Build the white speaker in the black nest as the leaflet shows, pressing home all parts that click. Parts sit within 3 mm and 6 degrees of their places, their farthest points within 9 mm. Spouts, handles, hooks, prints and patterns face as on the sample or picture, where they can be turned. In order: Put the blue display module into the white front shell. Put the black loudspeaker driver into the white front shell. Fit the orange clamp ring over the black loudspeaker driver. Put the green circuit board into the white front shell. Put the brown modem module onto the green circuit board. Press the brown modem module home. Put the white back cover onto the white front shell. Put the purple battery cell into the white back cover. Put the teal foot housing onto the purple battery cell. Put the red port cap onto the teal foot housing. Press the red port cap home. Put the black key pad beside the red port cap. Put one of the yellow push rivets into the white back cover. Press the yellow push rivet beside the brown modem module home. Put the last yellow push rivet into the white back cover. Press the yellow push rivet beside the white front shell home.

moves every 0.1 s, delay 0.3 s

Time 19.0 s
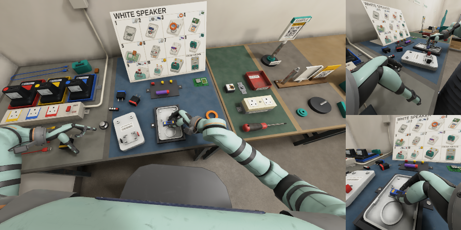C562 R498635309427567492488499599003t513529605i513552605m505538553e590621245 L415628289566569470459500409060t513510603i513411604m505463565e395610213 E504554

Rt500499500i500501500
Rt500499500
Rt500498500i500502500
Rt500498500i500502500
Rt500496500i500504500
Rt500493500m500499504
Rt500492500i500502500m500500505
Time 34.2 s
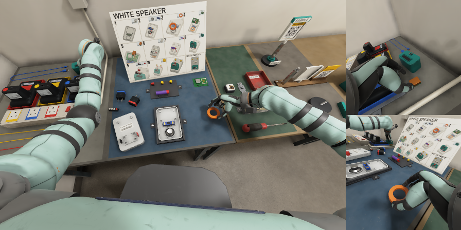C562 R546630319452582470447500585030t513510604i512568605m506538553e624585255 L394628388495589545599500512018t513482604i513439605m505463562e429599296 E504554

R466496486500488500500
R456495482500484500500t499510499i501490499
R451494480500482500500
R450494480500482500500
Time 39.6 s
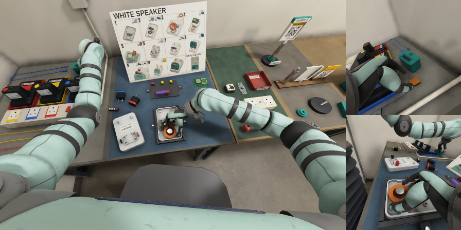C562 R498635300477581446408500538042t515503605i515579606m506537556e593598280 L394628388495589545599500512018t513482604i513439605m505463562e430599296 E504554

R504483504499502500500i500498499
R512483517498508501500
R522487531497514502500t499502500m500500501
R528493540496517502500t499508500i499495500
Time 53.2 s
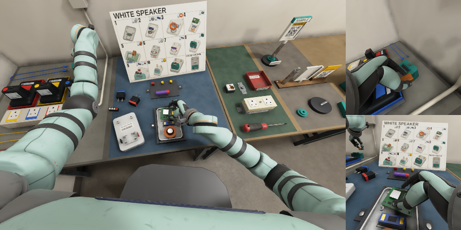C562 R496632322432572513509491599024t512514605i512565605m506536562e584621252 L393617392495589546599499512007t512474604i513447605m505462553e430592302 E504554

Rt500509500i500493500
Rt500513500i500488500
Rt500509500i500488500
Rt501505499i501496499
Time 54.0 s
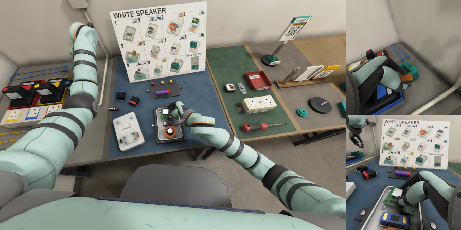C562 R495633322432572513509491599011t513523605i512556606m506536562e583621252 L393616392495589545599500512007t512474604i513447605m505462553e430591302 E504554

R500491499499496500500t501512497m500500497
R500495498497493500500
R499498498496491501500m500500497
R499499498496491501500
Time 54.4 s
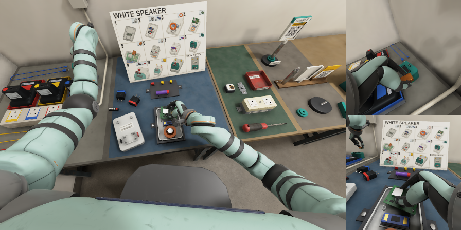C562 R495631322432572512508491599009t513524604i513556605m506537559e583621253 L393616392495589545599500512007t512474604i513447605m505462553e430591302 E504554

R499499498496491500500
R499499498496491500500m500500498
R499499498498494500500
hold
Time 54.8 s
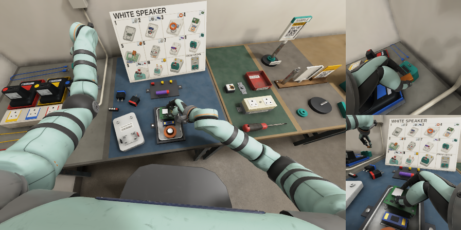C562 R495631321431572500497496600009t513524604i512556605m506537555e588616259 L393616392495589545599500512007t512474604i513447605m505462553e430591302 E504554

Rm500501499
hold
hold
R500500499501501499500
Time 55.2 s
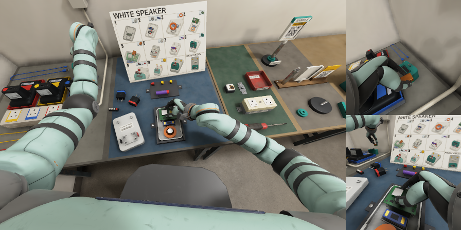C562 R494631320431572492488500599009t513524604i512556605m506537553e590613263 L393616392495589545599500512007t512474604i513447605m505462553e430591302 E504554

R500501498501501498500
R500502498501501498500
R500503498
R500503498501500500500
R500503499t501511497i502489497
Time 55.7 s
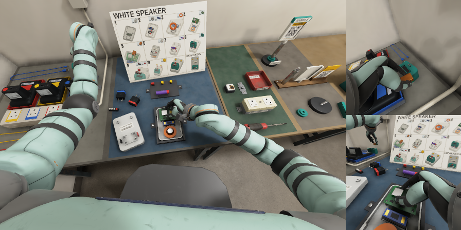C562 R494632320432573493489499599010t513524604i512556605m506538553e590614262 L393616392495589545599500512007t512474604i513447605m505462553e430591302 E504554

R501502499t501505499i501495499
Rt500499500i500501500
Rt500499500
Rt500498500i500502500
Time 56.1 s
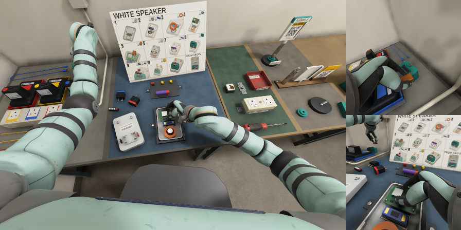C562 R494634320433574494489498599010t513524604i513556605m506538553e589614261 L393616392495589545599500512007t512474604i513447605m505462553e430591302 E504554

Rt500498500i500502500
Rt500496500i500504500
Rt500495500m500499504
Rm500499506
Rm500499506
Rm499500505
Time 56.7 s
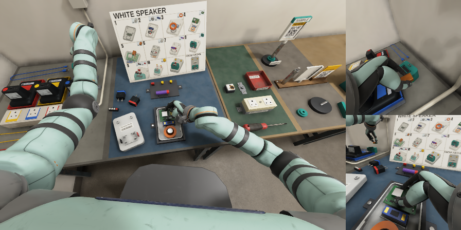C562 R494634320433574494489498599015t513521604i512560605m506538553e589614261 L393616392495589545599500512007t512474604i513447605m505462553e430591302 E504554

Rm499500504
hold
hold
R500493499
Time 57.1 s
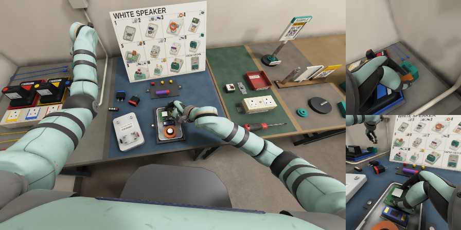C562 R494634320433574494489498599019t513517604i512562605m506536560e589614261 L393616392495589545599500512007t512474604i513447605m505462553e430591302 E504554

R501486499
R504479499500501500500
R511475500500504501500e508493506
R526478503500508502500e517494496
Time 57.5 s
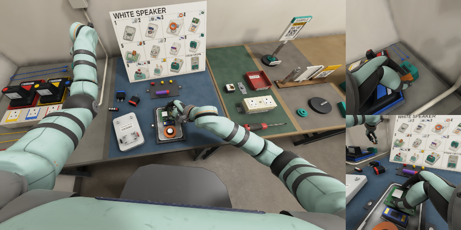C562 R494632320433574494489498599019t513517604i513562606m505536562e589614261 L393616392495589545599500512007t512474604i513447605m505462553e430591302 E504554

R541482505499513502500e522496484
R548484505499515502500e524496479 Lt503488496
R549485505500516503500e524496477
R549486506501516503500e523495477 L500498498
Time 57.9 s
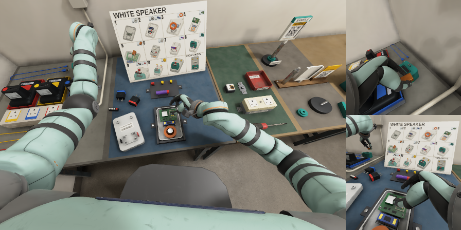C562 R502623321431573500498498600019t513517604i513562606m505536562e594612262 L393616392495589545599500512007t512474604i513447605m505462553e430591302 E504554

R549487506501516502500
R549487506500516502500
R549486506500516503500 Lt500488497
R549486506501517503500
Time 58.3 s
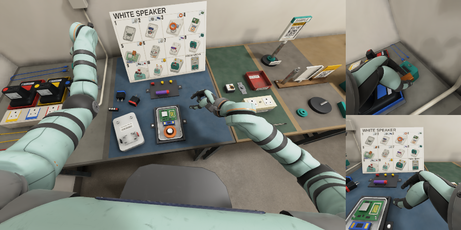C562 R524617324430570516522499598019t513517604i513562606m505536562e604610252 L393616392495589545599500512007t514474604i513447605m505462553e430591302 E504554

R549486506501517502500
R549486506501516502500e514490484
R548487506502516502500e513490485
R548487506502517502500
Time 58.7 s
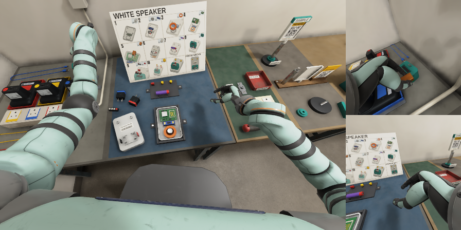C562 R545611327434567533545500589019t513517604i513562606m505536562e612607242 L393616392495589545599500512007t513474604i513447605m505462553e430591302 E504554

R548486506501517502500
R546486506501516502500
R543488506502515501500
R534490504502512501500
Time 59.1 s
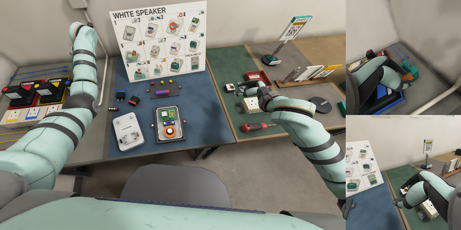C562 R567605331442564550565500576019t513517604i513562606m505536562e617603234 L393616392495589545599500512007t513474604i513447605m505462553e430591302 E504554

R523493502501508501500
R511496501
R503498500
hold
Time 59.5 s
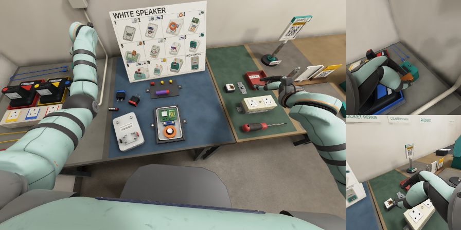C562 R583600333451562561578500563019t513517604i513562606m505536562e620601230 L393615392495589545599500512007t513474604i513447605m505462553e430591302 E504554

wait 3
R499499499
hold
R499498499 Lt500488496i502511497
Re501498502
hold
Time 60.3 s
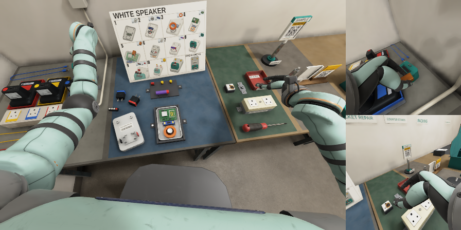C562 R585600334452562562579500561019t513517604i513562606m505536562e620601230 L393616392495589545599500512007t513474604i513447605m505462553e430591302 E504554

B500501499
B497508494
B493522484
B489536473
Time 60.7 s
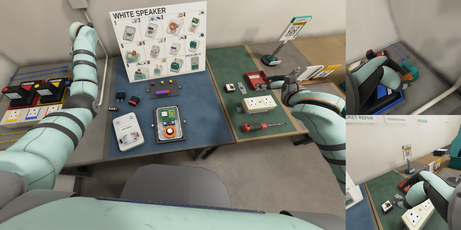C562 R585600334452562562579500561019t513517604i513562606m505536562e620600230 L393616392495589545599500512006t512473604i513446606m505462553e430591302 E504554

B486546466
B485551463
B485550463
R502501501500501500500 B487543467
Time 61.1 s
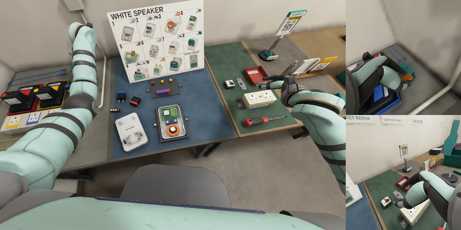C562 R584601333452561562579501561019t513517604i513562606m505536562e620600232 L391615392494589545599500512006t512473604i513446606m505462553e429591301 E504554

B490532476
B494518487
hold
hold
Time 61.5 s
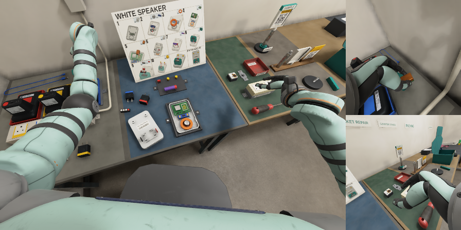C562 R586600334453562563580500560019t513517604i513562606m505536562e623601233 L393616393495589546599499512006t512473604i513446606m505462553e433591303 E504554

R503499499
hold
hold
hold
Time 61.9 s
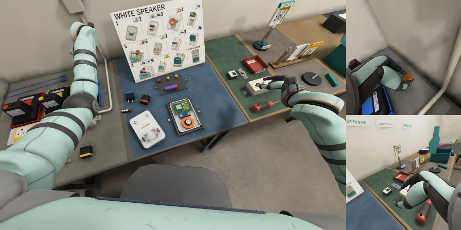C562 R585601334452562563580500560019t513517604i513562606m505536562e619600230 L393615392495589545599500512006t512473604i513446606m505462553e430591302 E504554

hold
hold
hold
hold
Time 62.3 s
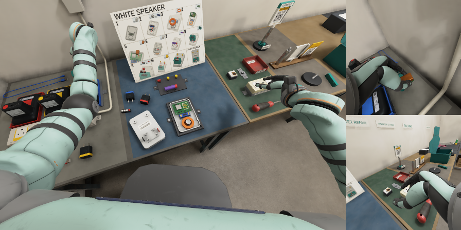C562 R585600334453562563580500560019t513517604i513562606m505536562e620601230 L393616392495589545599500512006t512473604i513446606m505462553e430591302 E504554

L507497494500506500500
L517495490500513500500
L529497484500520500500
L538500479500527500500
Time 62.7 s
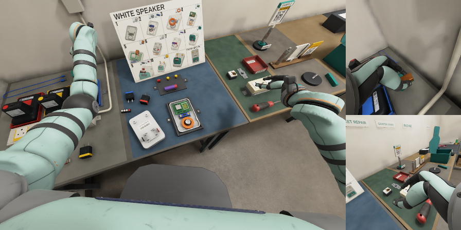C562 R585600334452562563580500560019t513517604i513562606m505536562e620601230 L393615392495589545599500511006t512473604i513446606m505462553e430591302 E504554

L542502478500530500500
L540502479500529499500e499524473
L525501487500519499500
hold
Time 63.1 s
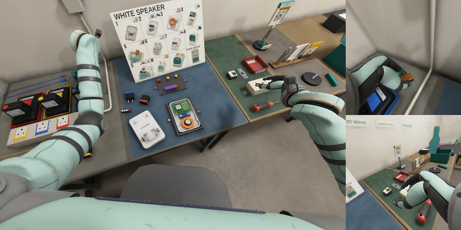C562 R585600334452562563580500560019t513517604i513562606m505536562e620601230 L407615385510589545597500477006t512473604i513446606m505462553e432604292 E504554

hold
hold
hold
L500498498
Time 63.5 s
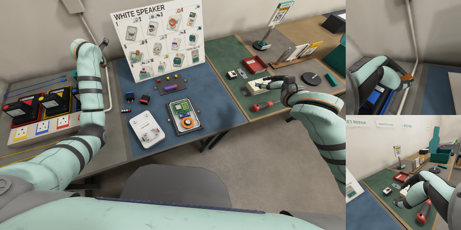C562 R585600334452562563580500560019t513517604i513562606m505536562e620601231 L417616380520589541590500456006t512473604i513446606m505462553e432611285 E504554

Lt502489497e492499500
Le476496499
L499499500e465492499
Le462488499
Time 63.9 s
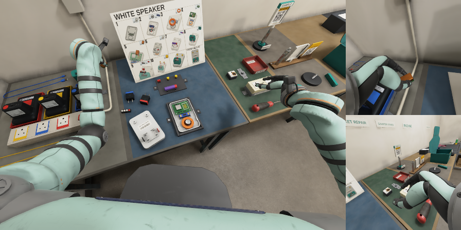C562 R585600334452562563580500560019t513517604i513562606m505536562e620601231 L417616380520589541590500456006t512473604i513446606m505462553e432611285 E504554

Le462485499
Le467484500
hold
hold
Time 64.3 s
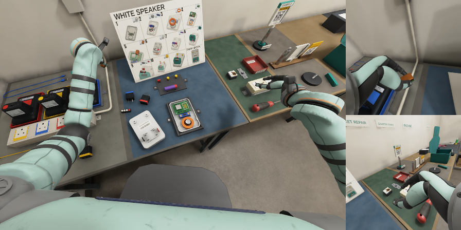C562 R585600334452562563580500560019t513517604i513562606m505536562e620601231 L417616380520589541590500456006t513474604i513447606m505462553e419608284 E504554

L500498499
hold
hold
L518500490500514500500e492502491
L537502481500527500500e486505482
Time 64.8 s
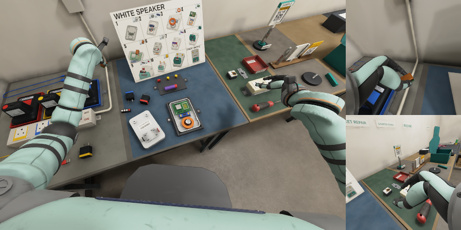C562 R585600334452562563580500560019t513517604i513562606m505536562e620600231 L416616380520589541590500456006t513474604i513447606m505462553e411604284 E504554

L543502477500531500500e486505482
L544502477500532500500e488503486
L545502478500533499500
L545502479500533499500
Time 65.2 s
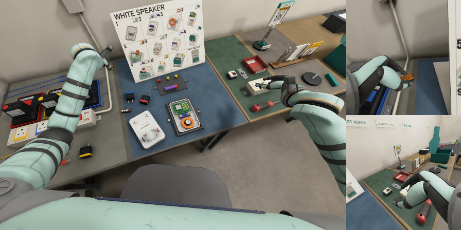C562 R585600334452562563580500560019t513517604i513562606m505536562e620601231 L427617375530589535576500435006t513474604i513447606m505462553e408605280 E504554

L545502478500532499500
L545501478500532500500
L546501478500532500500
L546501479499532499500
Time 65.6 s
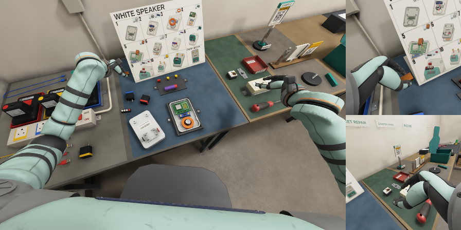C562 R585600334452562563580500560019t513517604i513562606m505536562e620601231 L447619365542589517537500407006t513474604i513447606m505462553e403606275 E504554

L546501479499533499500
L545501478500533499500
L546501478500532499500
L547501479500532499500e522499519
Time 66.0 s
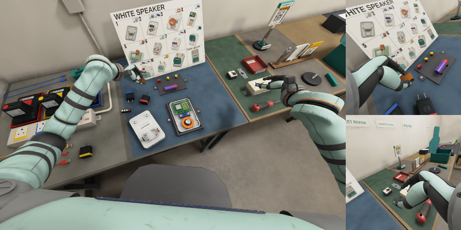C562 R585600334452562563580500560019t513517604i513562606m505536562e620601231 L467620355545589495490500400006t513474604i513447606m505462553e403605276 E504554

L547501479500532499500e527499520
L547501478500532500500e530497522
L547501478500532500500e533495522
L546502478500531499500e537494521
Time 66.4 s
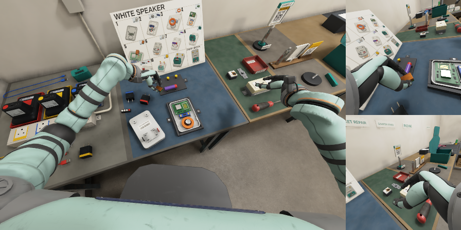C562 R585600334452562563580500560019t513517604i513562606m505536562e620601231 L487621345538589475445500417006t513474604i513447606m505462553e409604283 E504554

L542507479500529500500e539494518
L537512482500525500500
L523515489500516500500
L508516495
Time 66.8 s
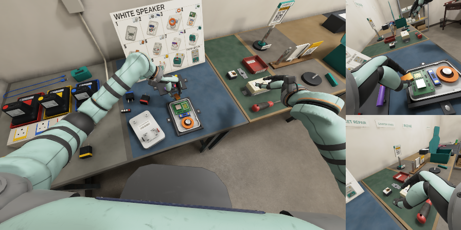C562 R585600334452562563580500560019t513517604i513562606m505536562e620601231 L507623335522589460413500451006t513474604i513447606m505462553e423602292 E504554

L500511497500501499500
hold
hold
hold
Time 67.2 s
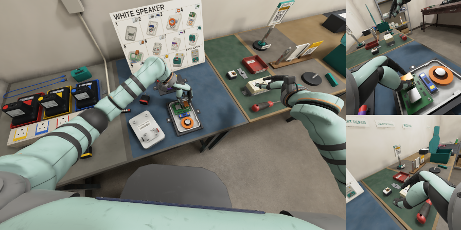C562 R585600334452562563580500560019t513517604i513562606m505536562e619601231 L515631331513589456405499470006t513474604i513447606m505462553e434602295 E504554

hold
hold
L498498500
L497499501
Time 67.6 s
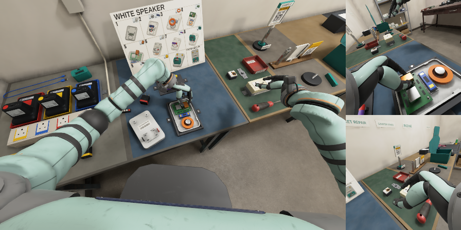C562 R585600334452562563580500560019t513517604i513562606m505536562e619601231 L515631331514589456405500470006t513474604i513447606m505462553e435603294 E504554

L498499500
hold
hold
hold
L499500499501500500500
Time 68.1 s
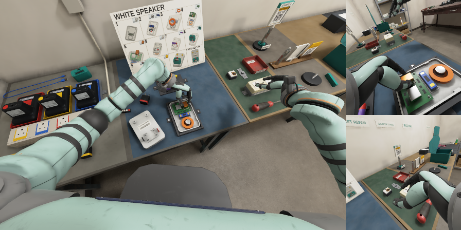C562 R585600334452562563580500560019t513517604i513562606m505536562e620601231 L515631331514589456405500470006t513474604i513447606m505462553e435602294 E504554

L499502500501501500500
L499503499501501499500
L499503499
hold
hold
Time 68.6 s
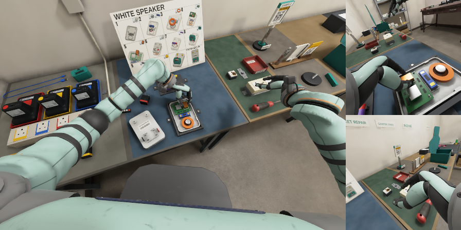C562 R585600334452562563580500560019t513517604i513562606m505536562e619601231 L515632332514589457404500470006t513474604i513447606m505462553e435603294 E504554

Lt501491497i501510496
L500499499t500496499i500504499
Lt500501500i500499500
L500498499t500501500
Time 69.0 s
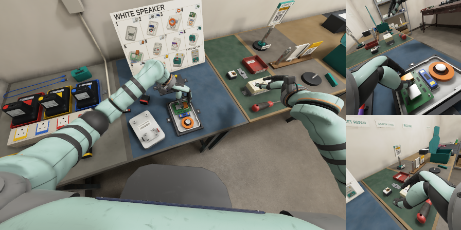C562 R585600334452562563580500560019t513517604i513562606m505536562e619601231 L514633332514589457404501470006t513474604i513447606m505462553e435603294 E504554

L499495499t500501500i500498500
L499491499t500502500i500498500
L499492499t500502500i500498500
L498495499t500503500i500497500
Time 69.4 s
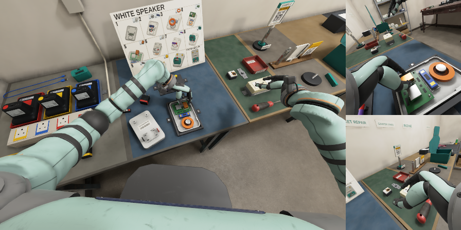C562 R585600334452562563580500560019t513517604i513562606m505536562e619601231 L515633332514589457404501470009t513475604i513445606m505462553e435603294 E504554

L498494499t500508500i500493500m500501504
L497492499500500501500t500508500i500493500m500500505
L492494498498500505500m500500505
L486497496497500508500m500500505
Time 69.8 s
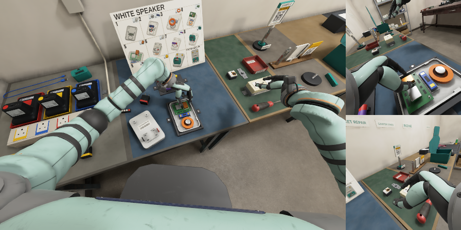C562 R585600334452562563580500560019t513517604i513562606m505536562e619601231 L514630332514589457404501470013t513478604i513442606m505462553e434602294 E504554

L486498496498500508500m500500504
L490500497498500506500m500501504
L495501498
L498503499
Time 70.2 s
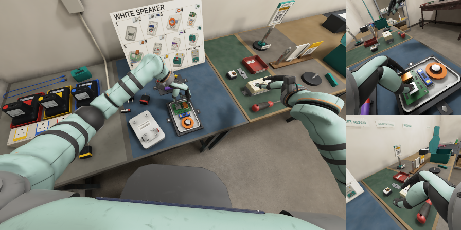C562 R585600334452562563580500560019t513517604i513562606m505536562e619601231 L510629331507589455405492470023t513485604i513436606m505463559e432600296 E504554

L499505499
L499508499
L499511499i499499500
L498513498
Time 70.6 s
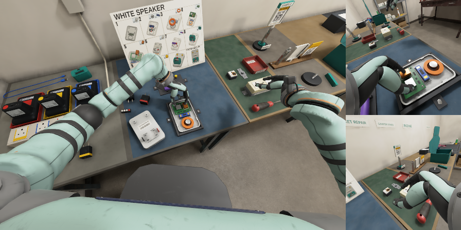C562 R585600334452562563580500560019t513517604i513562606m505536562e619601231 L509630331504589454405489470022t513485604i513437605m505464562e431599297 E504554

L497513498i498497500
Li497495501
hold
Li496493502
